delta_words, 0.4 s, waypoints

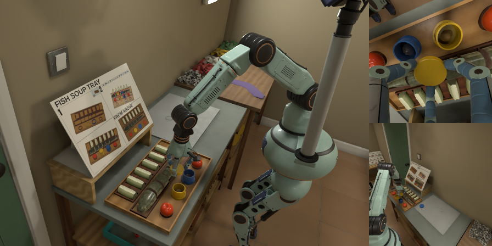R 59 787 830, 0 100 2, -96 0 -27, 54, tips 0 -35 146, 30 18 146, -30 17 146. Base. Camera 885, 6 56 83, 99 -11 0

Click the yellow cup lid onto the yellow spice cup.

R right 7 down 13 near 56 tipaway 0 close 15t500507498i491495498m509495498
